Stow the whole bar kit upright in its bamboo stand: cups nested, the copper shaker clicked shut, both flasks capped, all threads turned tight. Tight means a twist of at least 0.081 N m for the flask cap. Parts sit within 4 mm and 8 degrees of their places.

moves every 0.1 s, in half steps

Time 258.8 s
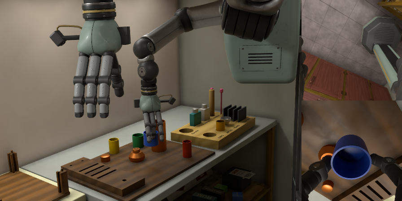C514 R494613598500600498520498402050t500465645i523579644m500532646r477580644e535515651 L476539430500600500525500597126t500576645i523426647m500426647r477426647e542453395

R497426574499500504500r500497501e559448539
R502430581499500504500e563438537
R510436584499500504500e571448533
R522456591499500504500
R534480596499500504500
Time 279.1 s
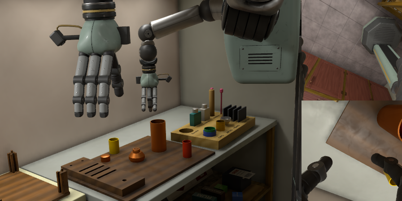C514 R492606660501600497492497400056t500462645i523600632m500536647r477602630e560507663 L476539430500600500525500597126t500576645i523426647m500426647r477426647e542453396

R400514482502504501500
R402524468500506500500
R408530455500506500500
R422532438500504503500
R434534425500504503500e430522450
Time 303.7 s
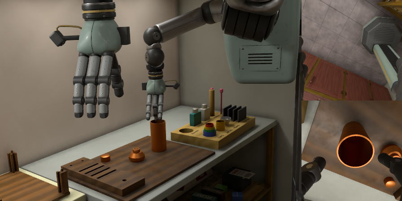C514 R502608633501600498485499401075t500453645i523603629m500546646r477602629e562509664 L476540430500600500525500597126t500576645i523426647m500426647r477426647e542453396

hold
hold
hold
R503512502
R503526502
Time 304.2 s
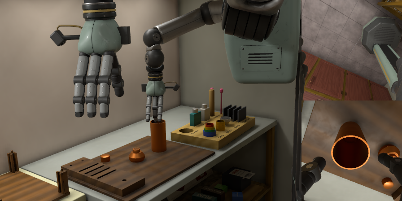C514 R501610632500600498485498401075t500453645i523603629m500546646r477602629e562510663 L476539430500600500525500597126t500576645i523426647m500426647r477426647e542453396

R504536501
R503540500499500502500
R503534500
R503524500
R501512498e491498498
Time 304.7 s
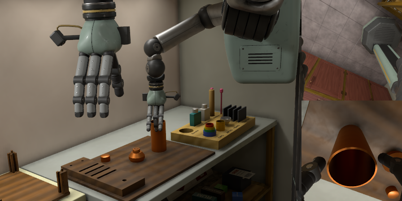C514 R502619633500600498485498401075t500453645i523603629m500546646r477602629e560514663 L476539430500600500525500597126t500576645i523426647m500426647r477426647e542453396

hold
hold
hold
Rt500501500m500498500
Rt500505500m500495500
Rt500508500m500491500
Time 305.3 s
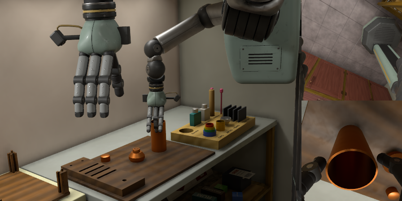C514 R502620632500600498485498401071t500454645i523603629m500543646r477602629e560513663 L476539430500600500525500597126t500576645i523426647m500426647r477426647e542453396

Rt500511500m500495500
Rt500505500m500495500
Rt500504500m500495500
Ri500499501m500493500r500499501
Rt500510498i500496504m500484497r500495504
Rt500517497i500494505m500475494r500494505
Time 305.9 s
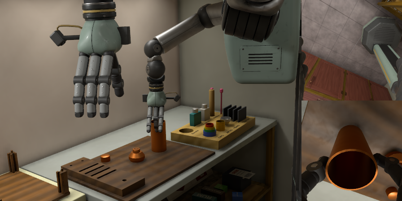C514 R502620632500600498485498401058t500461645i523601631m500537646r477600631e560513663 L476539430500600500525500597126t500576645i523426647m500426647r477426647e542453396

Rt500518496i500493505m500474493r500494505
Rt500520496i500492506m500473493r500494505
Ri500495504r500494505
Ri500498502r500493505
Rr500493504
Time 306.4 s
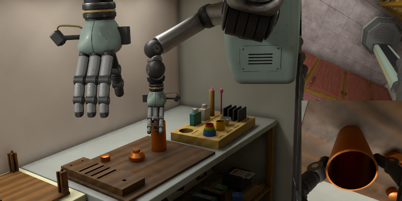C514 R502620632500600498485498401057t500462645i523589640m500536646r477591639e560513663 L476539430500600500525500597126t500576645i523426647m500426647r477426647e542453396

hold
R502494501i500499500m500472493r500495503
R508482506i500498501r500493504
R516468515i500497502r500493504
R534460535i500495503r500496502
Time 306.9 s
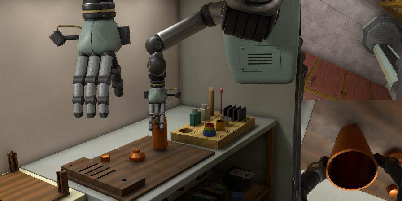C514 R504615635500600498485498401057t500462645i523587641m500536646r477582644e563512664 L476539430500600500525500597126t500576645i523426647m500426647r477426647e542453396

R550456555i500496502r500497501
R562460567
R565466572
R568476575i500497501r500498501
R567484573
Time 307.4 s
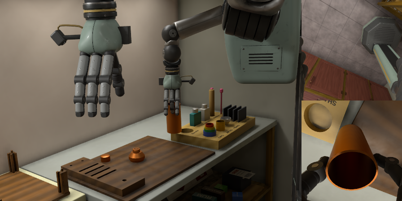C514 R521607654500600497485497401057t500462645i523582643m500536646r477579645e586508666 L476539430500600500525500597126t500576645i523426647m500426647r477426647e542453396

R565492572i500496502
R560498566i500496502
R547508550
R532514531
R516510515503498500500
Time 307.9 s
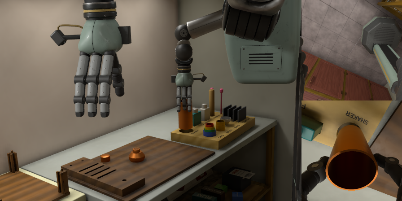C514 R534609668500600497485497401057t500462645i523578645m500536646r477578645e600508664 L476539430500600500525500597126t500576645i523426647m500426647r477426647e542453396

R505502504
hold
hold
hold
hold
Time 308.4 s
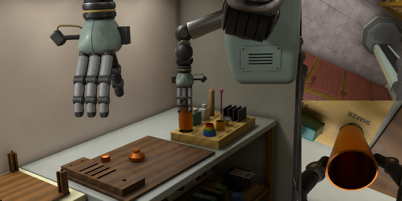C514 R534609669500600498486498401057t500462645i523578645m500536646r477578645e600508664 L476539430500600500525500597126t500576645i523426647m500426647r477426647e542453396

hold
R502496497
hold
hold
R501498498
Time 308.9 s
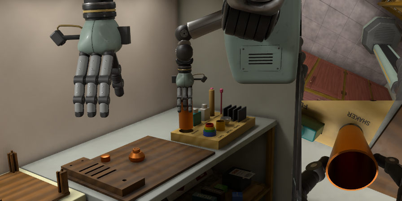C514 R534609668500600498486498401057t500462645i523578645m500536646r477578645e600507664 L476539430500600500525500597126t500576645i523426647m500426647r477426647e542453396

hold
R501500498
R501504498
R502508497
R502508497
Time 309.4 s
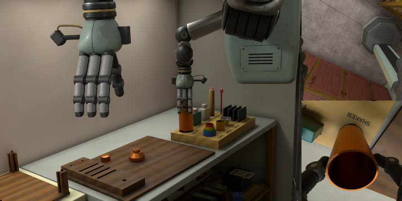C514 R534611668500600498486498401057t500462645i523578645m500536646r477578645e600508664 L476539430500600500525500597126t500576645i523426647m500426647r477426647e542453396

R502508497
R501508498
R501508498
R501508498
R501508498
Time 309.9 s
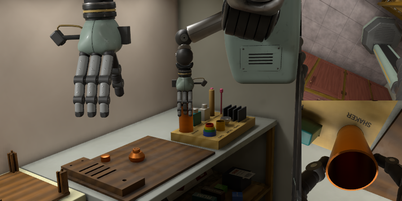C514 R534614668500600498486498401057t500462645i523578645m500536646r477578645e599508664 L476539430500600500525500597126t500576645i523426647m500426647r477426647e542453396

R501508498
R501508498
R501508498
R501508498
R502508497
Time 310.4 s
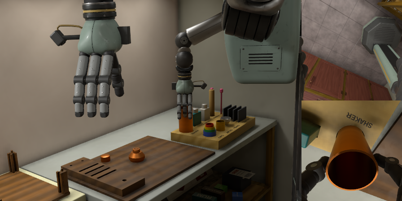C514 R534617668500600498486498401057t500462645i523578645m500536646r477578645e597508665 L476539430500600500525500597126t500576645i523426647m500426647r477426647e542453396

R504508498
R501508498
R501508498
R501508498
R501506498
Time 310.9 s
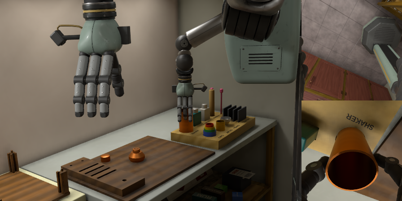C514 R534619668500600498486499401057t500462645i523578645m500536646r477578645e596509665 L476539430500600500525500597126t500576645i523426647m500426647r477426647e542453396

R501496498
hold
R501498498
hold
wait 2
R501498498499502502500t500517497m500475494
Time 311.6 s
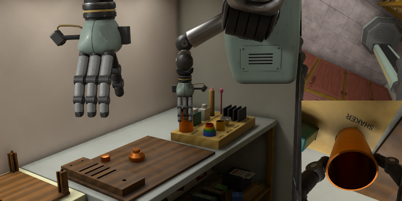C514 R534619668500600498486498401057t500462645i523578645m500536646r477578645e597509665 L476539430500600500525500597126t500576645i523426647m500426647r477426647e542453396

Rt500508499m500488498
R501498498500502500500t500499500m500500501
Rm500501500
R501496498
R501490498t500499500m500500499
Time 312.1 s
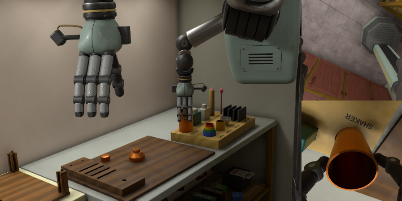C514 R534619668500600498484498401061t500460645i523578645m500538647r477578645e597509665 L476539430500600500525500597126t500576645i523426647m500426647r477426647e542453396

R503476500m500501500
R503460500500498500500t500496501m500504500
R501434496
R495418491t500495501i500505498r500505498
R473440466t500493500i500514492m500505500r500514492
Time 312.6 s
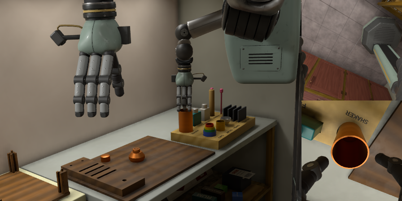C514 R533606667499600498485498401068t500456646i523578645m500542646r477579645e601507664 L476539430500600500525500597126t500576645i523426647m500426647r477426647e542453396

R449474439t500492499i500515491m500507500r500519489
R434504425t500493499i500513491r500516489
R430520421i500513491r500511491
R433526424r500504496
R436528423t500500499i500507494r500503497e409510499
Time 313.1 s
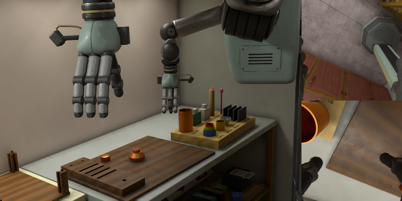C514 R516606649500600498485498401083t500448645i523599632m500548646r477596635e582509666 L476540430500600500525500597126t500576645i523426647m500426647r477426647e541453396

R434528422t500502500
R433528424i500502498
R436532423i500504496
R434536425i500504496r500505496
R434536425i500504496
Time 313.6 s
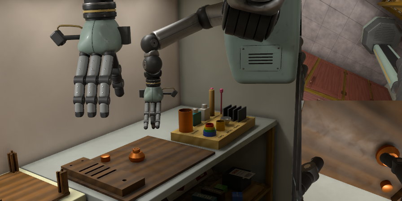C514 R497615628500600498485498401081t500449645i523600632m500548646r477595636e556515661 L476539430500600500525500597126t500576645i523426647m500426647r477426647e542453396

R438536427e407522459
R441538430500502500500i500504496r500504497
R443536434r500504496
R460532450r500504496
R475528467
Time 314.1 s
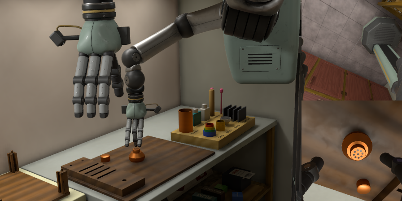C514 R481626610501600498484498401081t500449645i523599632m500548646r477600631e534522650 L476540430500600500525500597126t500576645i523426647m500426647r477426647e542453396

R488516486
hold
hold
hold
hold
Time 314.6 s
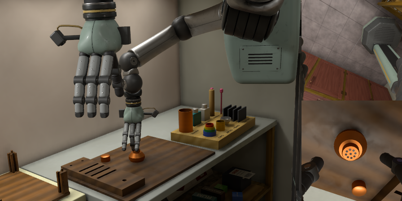C514 R479628608500600498484498401081t500449645i523599632m500548646r477602629e532523648 L476539430500600500525500597126t500576645i523426647m500426647r477426647e542453396

hold
hold
R503500502
hold
hold
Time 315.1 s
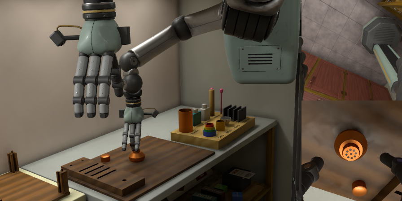C514 R479628608500600498484498401081t500449645i523599632m500548646r477602629e532523648 L476539430500600500525500597126t500576645i523426647m500426647r477426647e542453396

R502498501
hold
R502508501t500503500i500503497m500498500
R504522501t500505500m500492500r500499501
R504538501500498500500t500501500m500498500r500501500
R503548500t500502500m500496500
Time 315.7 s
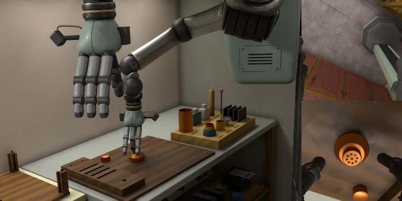C514 R479633608500600498485498401074t500452645i523598633m500544646r477602629e532526647 L476539430500600500525500597126t500576645i523426647m500426647r477426647e542453396

R503546500t500500499m500502500
R502536501t500501500
R502522501
hold
hold
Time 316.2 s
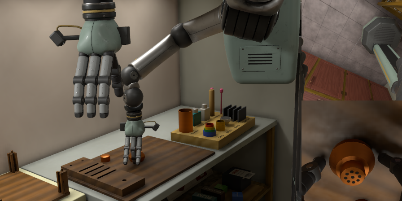C514 R479641608500600498485498401075t500453645i523598633m500545646r477601630e531530645 L476539430500600500525500597126t500576645i523426647m500426647r477426647e542453396

hold
Rt500503500m500496500
Rt500506500m500493500
Rt500509500m500490500
Rt500510500m500495500
Rt500504500m500495500
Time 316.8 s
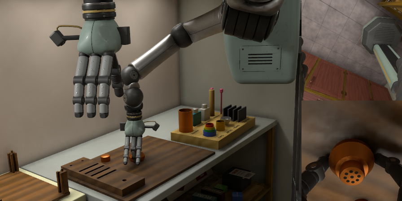C514 R479641608500600498485498401060t500460645i523598633m500538646r477601630e531530645 L476539430500600500525500597126t500576645i523426647m500426647r477426647e542453396

Rm500496500r500501499
Rt500506499i500502498m500486498r500499501
Rt500513498i500499501m500478496r500496503
Rt500515497i500496503m500476494r500493506
Rt500517497i500495504m500476494r500493505
Rt500518497i500494504m500476494r500494505
Rt500517497i500494504r500493505
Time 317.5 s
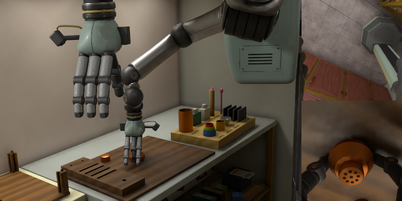C514 R479641608500600498485498401057t500461645i523593637m500535646r477593637e531530645 L476539430500600500525500597126t500576645i523426647m500426647r477426647e542453396

Rr500493504
R505490504i500495503r500496503
R511472512i500495503r500496502
R524456527r500496502
R544446548i500496502r500498501e548462543
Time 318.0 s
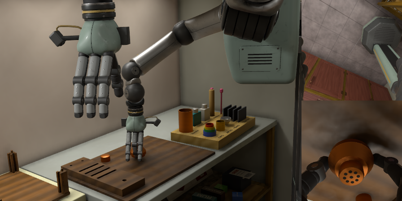C514 R482636611500600498485498401057t500461645i523585642m500535646r477585642e534527648 L476540430500600500525500597126t500576645i523426647m500426647r477426647e542453396

R558444562r500497501e567458551
R563444568500500503500r500497502e578460549
R565444569i500497501e586462546
R566446571r500497502e587462538
R562448570502500501500i500497501r500499500
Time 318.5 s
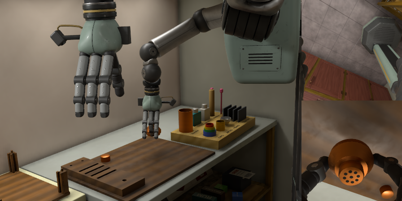C514 R498621629498600498485498401057t500461645i523581644m500535646r477582644e557516662 L476539430500600500525500597126t500576645i523426647m500426647r477426647e542453396

R565448572500500503500i500497501r500501499
R566450571r500501499
R566452571r500498500
R568456572
R568462575r500497501
